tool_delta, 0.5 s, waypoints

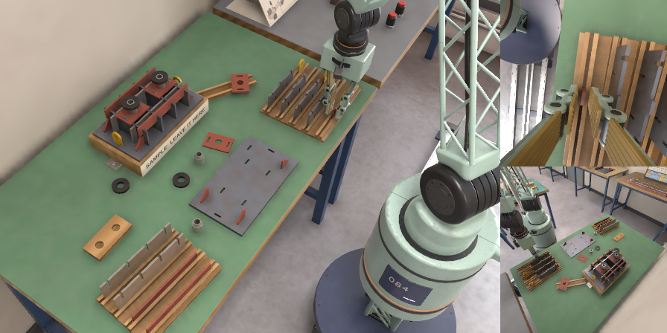R 290 1135 1082, 0 100 0, -85 0 53, 19. Base. Camera 2001, 3 80 60, 100 -3 0

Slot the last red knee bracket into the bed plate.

R500500500500500500482 B500500500
